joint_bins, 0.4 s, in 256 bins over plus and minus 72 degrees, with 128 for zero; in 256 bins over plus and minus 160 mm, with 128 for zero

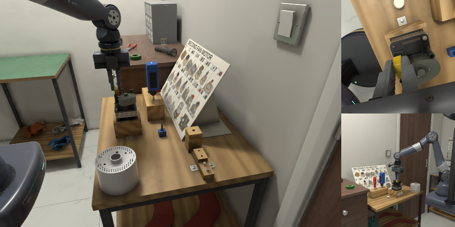R joints -38 29 86 0 65 -51, 410 270 174, 0 0 -100, 100 -3 0, 12. Torso joints 476. Base. Camera 435 -463 468, 20 85 -50, 97 -23 -1

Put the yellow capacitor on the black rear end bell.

125 130 129 121 126 134 1 128 128 128 128
